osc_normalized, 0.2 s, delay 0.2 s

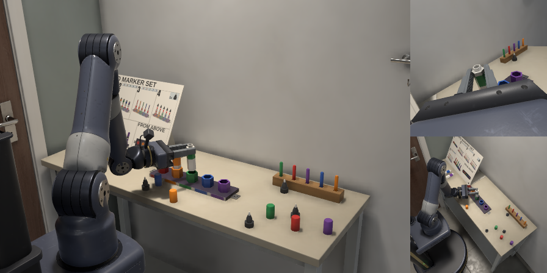R 493 10 124, 86 -51 -2, -51 -86 0, 27. Base. Camera -555 -839 693, 74 56 -37, 59 -81 -3

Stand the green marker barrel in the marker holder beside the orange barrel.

[0.007, -0.001, -0.066, 0.009, 0.012, 0.007, 0.99, 0.000, 0.000, 0.000]
